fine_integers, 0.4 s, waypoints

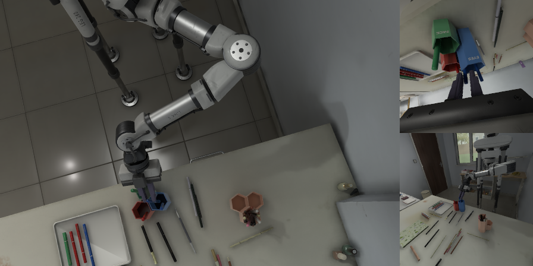R 736 -202 135, 69 -17 -71, 33 94 9, 16. Camera 832 -70 1258, -17 8 -98, 45 89 -1
73650,-20221,13512,4382,23135,-566,1580

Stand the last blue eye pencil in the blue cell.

72270,-20276,15748,3044,23358,-1067,1580
